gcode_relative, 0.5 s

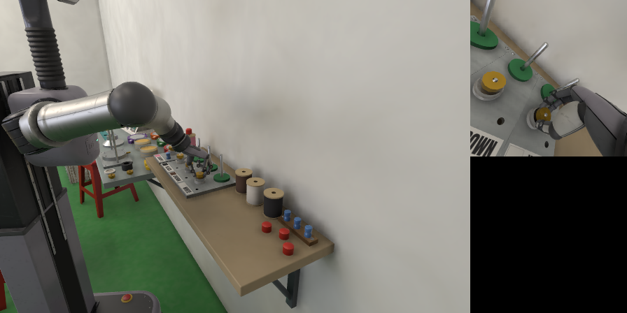R 432 50 44, 0 0 -100, 98 20 0, 18, tips 10 22 104, 22 51 104, 4 55 105, -8 36 47. Base. Camera 491 -835 462, 7 92 -38, 100 -7 -1

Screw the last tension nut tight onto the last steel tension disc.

G91 G1 X17.7 Y-16.6 Z31.5 A0.1 B-0.2 C-1.9 S38.7
M100 (thumb) -1.5 -21.4 2.3
M100 (index) 1.7 20.4 1.5
M100 (middle) 0.7 19.1 2.3
M100 (ring) 0.0 -1.1 4.0
